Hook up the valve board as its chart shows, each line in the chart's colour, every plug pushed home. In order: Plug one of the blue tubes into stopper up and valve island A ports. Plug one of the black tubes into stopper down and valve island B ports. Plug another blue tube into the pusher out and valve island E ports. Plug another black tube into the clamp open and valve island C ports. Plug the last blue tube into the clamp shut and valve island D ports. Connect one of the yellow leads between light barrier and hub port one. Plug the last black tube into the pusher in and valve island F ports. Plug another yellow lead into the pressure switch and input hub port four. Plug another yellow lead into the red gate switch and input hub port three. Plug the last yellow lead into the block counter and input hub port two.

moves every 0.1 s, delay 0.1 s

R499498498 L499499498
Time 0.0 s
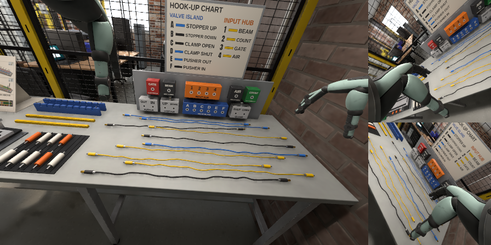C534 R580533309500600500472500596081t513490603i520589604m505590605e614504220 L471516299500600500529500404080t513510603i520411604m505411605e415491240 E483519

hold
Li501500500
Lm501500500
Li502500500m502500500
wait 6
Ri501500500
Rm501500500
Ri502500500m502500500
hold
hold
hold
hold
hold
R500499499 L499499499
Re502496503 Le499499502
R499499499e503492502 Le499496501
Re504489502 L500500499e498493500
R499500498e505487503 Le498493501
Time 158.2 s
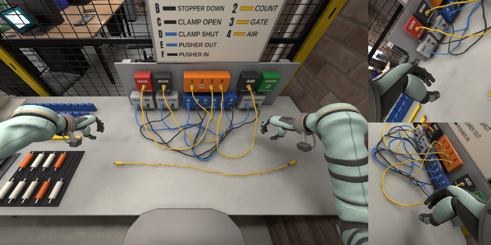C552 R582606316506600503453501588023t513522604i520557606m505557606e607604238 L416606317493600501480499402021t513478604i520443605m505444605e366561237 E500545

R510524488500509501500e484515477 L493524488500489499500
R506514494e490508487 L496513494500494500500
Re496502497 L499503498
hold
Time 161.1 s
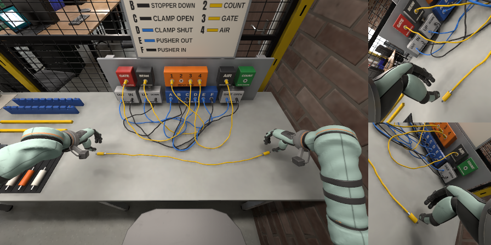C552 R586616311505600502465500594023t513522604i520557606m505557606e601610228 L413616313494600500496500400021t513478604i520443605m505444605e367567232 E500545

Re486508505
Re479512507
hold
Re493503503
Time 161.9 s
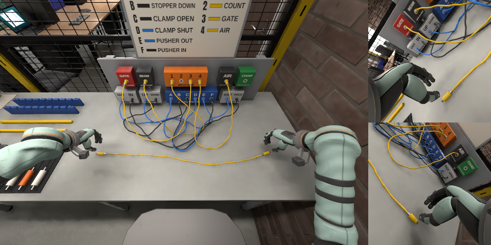C552 R586616311505600502465500594023t513522604i520557606m505557606e594614230 L413616313494600500496500400021t513478604i520443605m505444605e367567232 E500545

R500516497500502500500 L502516496500498500500
R499520497500502500500 L502520496500498500500
R499521497 L502521496501498500500
R500519498500501500500e485507492 L501519497501498500500
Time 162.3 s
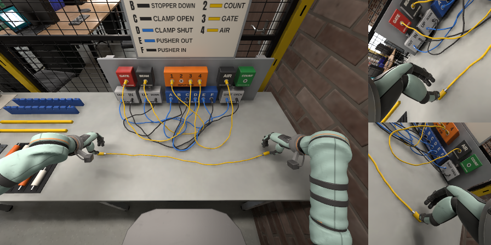C552 R586622310505600502467500595023t513522604i520557606m505557606e590616227 L413622312494600499498499400021t513478604i520443605m505444605e369572231 E500545

R500515498 L501516498
R500511498 L501511499
R500508499 L501507499
R500504499 L500503499
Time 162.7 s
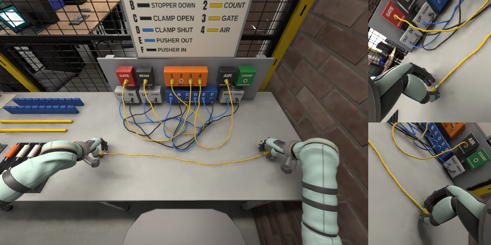C552 R586630310505600501468500595023t513522604i520557606m505557606e585618224 L414630311494600500500500400021t513478604i520443605m505444605e371578229 E500545

L500500499
hold
hold
Rt500505500i500494500m501494499 Lt500496500i500505500m500505500
hold
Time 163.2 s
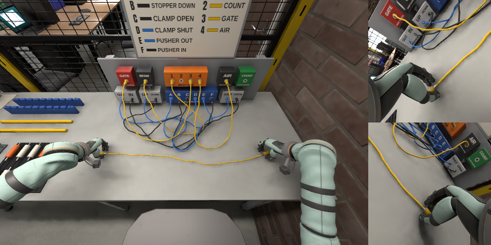C552 R586631310505600502468500595023t513522604i520557606m505557606e584618224 L414631311494600500500500400021t513478604i520444605m505444605e371579229 E500545

Rt499505500i500494500m500494500 Li500505500
R501500499t499504500i500492499m500495500 Lt500496500i500506499m500505500
Rt500504500i500492499m500495500 Li499507499m500505500
Rt500504500i500492499 Lt500496500m500505500
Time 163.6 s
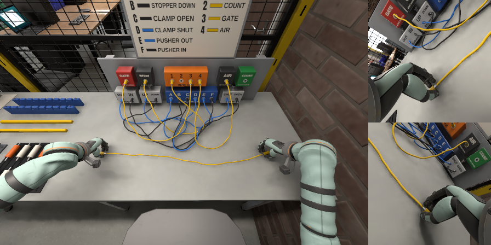C552 R586631310505600502468500595013t513527605i520553606m505551606e585618223 L414631311494600501500501400014t513474604i521446606m505449605e371579229 E500545

Rt500499500i500494500m500500499 Lt500501500i499505500m500499500
Rt500504499i499498500m499497499 Li500504500m500499499
Rt501511496i498496498m499494497 Lt500499500i500499500m500502499
Rt502519493i498494496m499491496 Lt501491498i500502499m500506498
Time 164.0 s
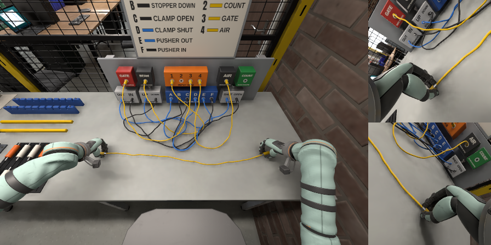C552 R586631310505600502468500595009t513527605i521547606m506550605e585618224 L414631311494600500500500400010t513473604i520452605m505450606e371579229 E500545

Rt502521492i498492496m499490496 Lt502483495i499505498m499509497
Ri498491496 Lt502480493i498508497m499510496
R499495500 L501496500
R498488501500498500500m500490495 L501488501500502500500m500510496
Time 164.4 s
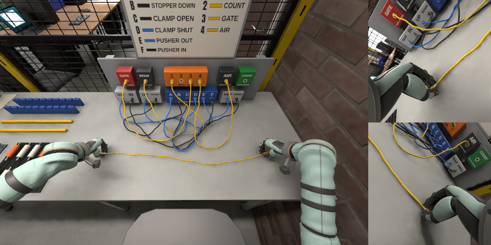C552 R586631310505600501468500595006t513529604i520547605m505549606e585618224 L414631311494600500500500400006t513471604i520453605m505452605e371579229 E500545

R494480503500494500500 L502479503500506500500t502482493i499508497
R488473506500490500500 L504473506500510500500
R484470510500487500500e516491527 L505470510500513500500t502481493
R480470514500484501500e515489533 L506469515500516499500
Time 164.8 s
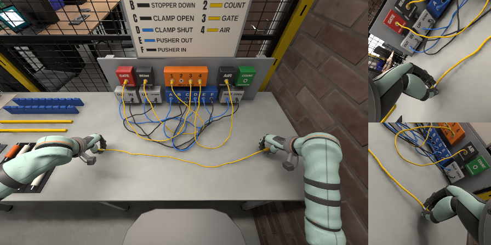C552 R583623312506600502460500592006t513529604i520547605m505548605e590616228 L414623313494600500491500400006t513471604i520453605m506452606e369572231 E500545

R478472516500483501500 L506471516500517499500
R479475515500484500500 L504475515500516500500
R485482510500488501500 L503482510500512500500
R493491504 L502490504
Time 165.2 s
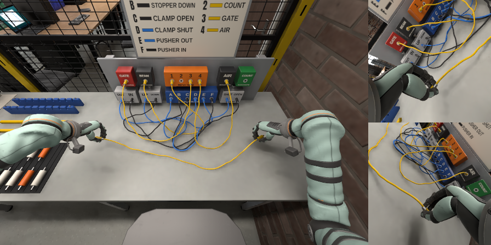C552 R573611318505600503439501579006t513529604i520547605m505548605e597610243 L417612320494600501467500406006t513471604i520453605m506452606e367562238 E500545

hold
R501498498501500500500
hold
hold
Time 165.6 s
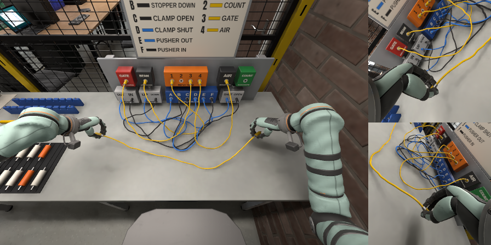C552 R572609320504600503435500576006t513529604i520547605m505548605e598609245 L417609321495600502463500407006t513471604i520453605m506452606e367561239 E500545

hold
L500499499
R500500499
hold
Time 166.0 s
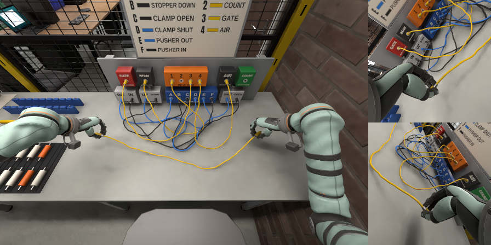C552 R572609320504600504435500576006t513529604i520547605m505548605e598609245 L417610321495600502463500407006t513471604i520453605m506452606e367561239 E500545

hold
hold
B502496500
B507485500
B514471500
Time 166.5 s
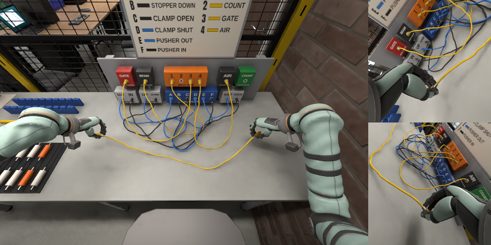C552 R572609320504600504435500576006t513529604i520547605m505548605e598609245 L417610321495600502463500407006t513471604i520453605m506452606e368561240 E500545

B519462500
B519461500
B516467500
B510479500
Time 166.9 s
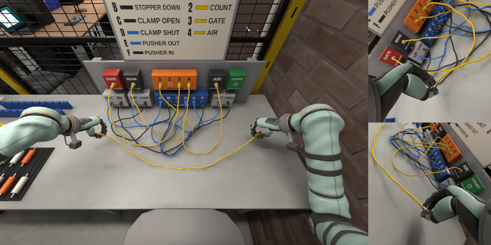C552 R572610320504600503436500576006t513529604i520547605m505548605e597609244 L417609321494600502463499407006t513471604i520453605m506452606e366561239 E500545

hold
hold
hold
hold
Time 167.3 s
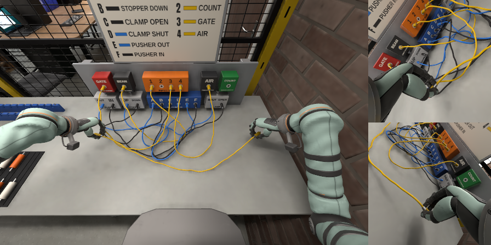C552 R571609319504600504435500576006t513529604i520547605m505548605e597609245 L416609320495600502463500407006t513471604i520452605m506452606e366561238 E500545

hold
hold
hold
hold
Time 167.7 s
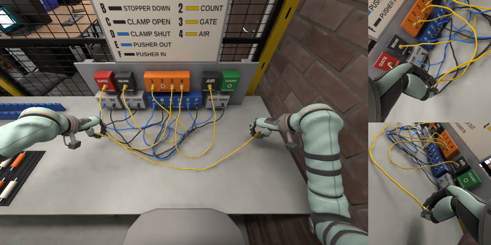C552 R571610320504600503435500576006t513529604i520547605m505548605e597609245 L417609321495600502463500407006t513471604i520452605m506452606e366561239 E500545

hold
hold
hold
R499490503500499500500 L504489502500502500500
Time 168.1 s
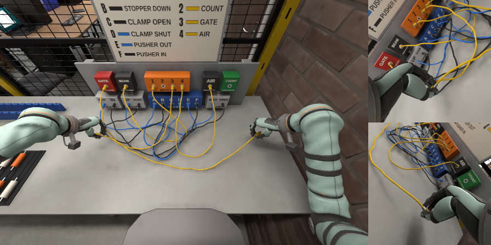C552 R572610320504600504435500576006t513529604i520547605m505548605e598609245 L417610321495600502463500407006t513471604i520452605m506452606e367561239 E500545

R497480507500497500500 L508480505500505500500
R496474515499495499500 L512476511500508500500
R494473522499493498500e507478536 L517475517500511500500
R493475527499491498500e500478539 L523476522500515499500
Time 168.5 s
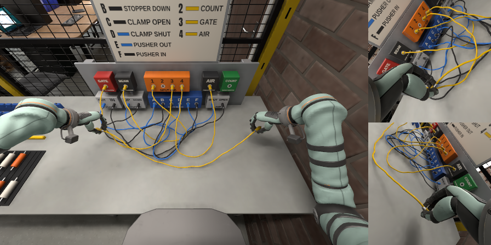C552 R570603324505600503432501573006t513529604i520547605m505548605e601604253 L420603324495600502456500410006t513471604i520452605m506452606e367559244 E500545

R492477529499490498500e496477538 L527479523501517499500
R491480527499490498500 L530481521501517499500
R490482523500490498500 L532483519501517500500
R489485519500490499500 L533486517501517500500
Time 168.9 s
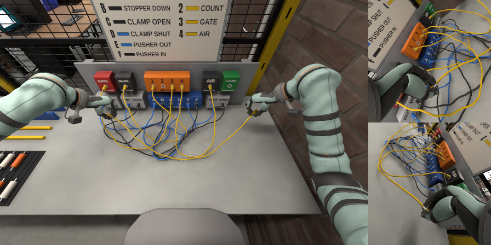C552 R567593336508600501422506563006t513529604i520547605m505548605e601593269 L432594333496600503436500423006t513471604i520452605m506452606e373562258 E500545

R489487516499490499500 L535488515501516499500
R489489514499490498500 L536490512500516499500
R488490513500489498500 L537491511500517500500
R487492511500489498500 L537492509501517500500
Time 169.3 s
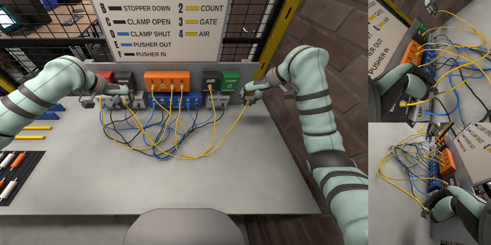C552 R562588344511599501414509550006t513529604i520547605m505548605e597585279 L447589341498600504418500442006t513471604i520452605m506452606e383564273 E500545

R487493510499490498500e484490517 L538493507501517499500
R487494509499490498500e483490516 L538495504501516499500
R488496509499490498500e484490515 L538496503501516499500
R489499512499491498500 L535499505501516499500
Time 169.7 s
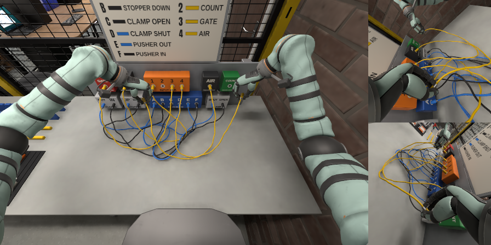C552 R556586349514599501407512534006t513529604i520547605m505548605e591579286 L464587344499600505406501466006t513471604i520452605m506452606e395565285 E500545

R489502515500492498500 L531503507501514500500
R493504517500495498500 L520504510500509500500
R496506515500497499500 L509506512500504499500
R498503508 L503503507501501499500
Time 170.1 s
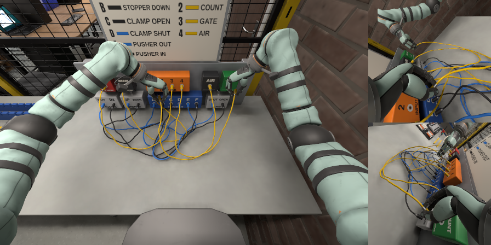C552 R552587356516599501404516523006t513529604i520547605m505548605e583575292 L477588348500600505401501485006t513471604i520452605m506451606e407565292 E500545

L501500501501500500500
hold
hold
hold
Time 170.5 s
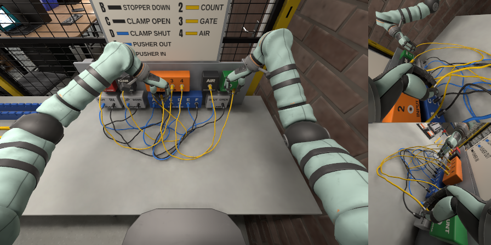C552 R552588359517599501404516522006t513529604i520547605m505548605e582574293 L478590350501600505401502487006t513471604i520452605m506451606e409566293 E500545

hold
hold
L499499499
L499498499
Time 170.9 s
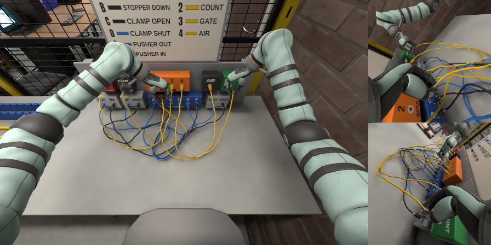C552 R552588359517599501404516522006t513529604i520547605m505548605e582574293 L478590350501600505401502487006t513471604i520452605m506451606e409566293 E500545

hold
hold
hold
R500499500501495500500 L499499505500502500500
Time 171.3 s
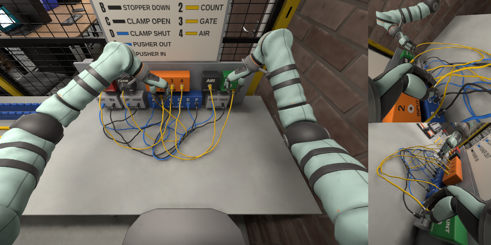C552 R552588359517599501404516522006t513529604i520547605m505548605e582574293 L478590350501600505401502486006t513471604i520452605m506451606e409566293 E500545

R500501502501489500500 L499498511500504500500
R499502503500487500500 L499497517501507500500
R499501503500487500500 L498497521501510500500
R500499503501487500500 L498498519501510500500
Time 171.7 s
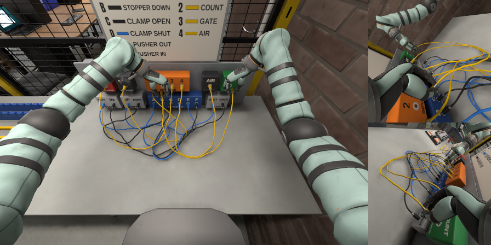C552 R551589360516599504401516506006t513529604i520547605m505548605e580573294 L477589357502600505400502495006t513471604i520452605m506452606e414564296 E500545

R500499502501489500500 L499498514501509500500
R500499503501493500500 L499497509501506500500
R500498504 L499497505
R499497505 L500498505
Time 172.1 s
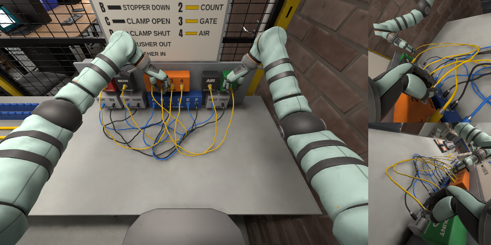C552 R552590362515599507401515493006t513529604i520547605m505548605e577569296 L477589363503600506400503507006t513471604i520452605m506451606e422560300 E500545

R499498505 L499499506
R500498505501500500500 L499499505502499501500
R501498504502500500500 L499499504503500501500i498509497m498512495
R502499504503500500500 L498500505504500500500
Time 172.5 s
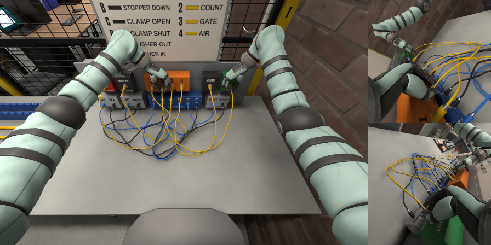C552 R551590366515599508401515493006t514529604i520547605m505549605e575566299 L476589366502600507400502506006t514470604i520452605m506451606e425559301 E500545

R502499505503500500500 L498501506
R502499507 L498501507503499500500
R501500508502500500500 L497501508503499500500
R501501507 L496502507502500500500
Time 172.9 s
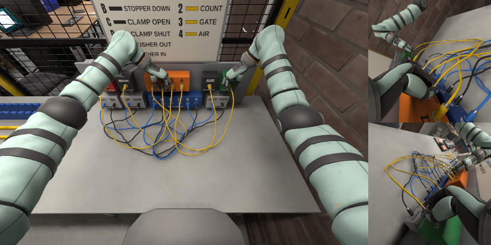C552 R552590368514598511401515493006t514530604i520548605m505550606e574565300 L476590369503599512400502506006t514469604i520451606m505450607e426559303 E500545

R502500504 L497502505
R502499504 L498501506
R500499504 L499499506
R500499504
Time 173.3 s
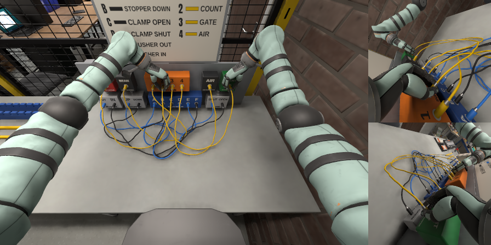C551 R552590369514598513401515492006t514531604i520549605m505550606e574565301 L476590370503599513400502507006t515469604i520451606m505450607e426559303 E500545

L499500505
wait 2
R501499502t500515494i498491497m499490495 L499500503t500491497i499506498m500507497
R501499500t499505497i499497498m500496497 L499500501t500501500i500501500m500501500
R501498499t498495500i500505500m500504499 L499500500i500499500m500499500
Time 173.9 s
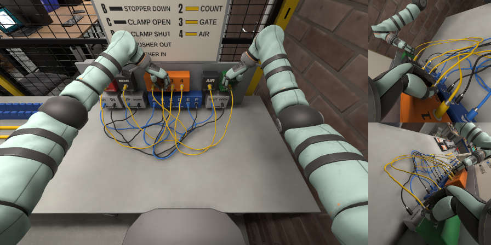C552 R552590369514598512401515493006t515531604i520549605m505550606e574565301 L476590369503599513400502507006t515469604i521451606m505450607e426559303 E500545

R501496497t498491501i500507500m500506500 L499497498t500501500i499498500m499498500
R500488494t498490501i500507500m500506500 L499490494500499500500t500502500i499498500m499498500
R500481489500501500500t499493501i499505500e503500499 L498481489500498500500t500503500i499498500m500498500
R500477481500502501500t500498500i500502500m500501500 L492476482500495500500t499507500i500494499m500493499
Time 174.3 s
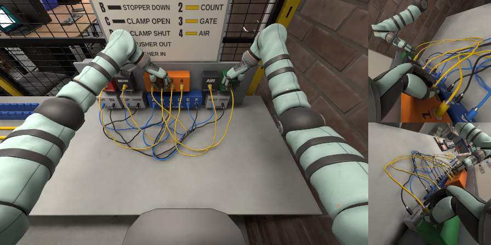C552 R552588366514598512401515493019t513524604i520555605m505556605e575566298 L476588367502599513400502506010t516471604i521448606m505448608e423559300 E500545

R500477475500504502500 L486477475500492499500t498506500i500495499m500495498
R501480472499506502500 L477481471499488499500
R501484471498507503500 L470486469498485500500t498502500m500500499
R500489473498507504500 L466490470497484499500
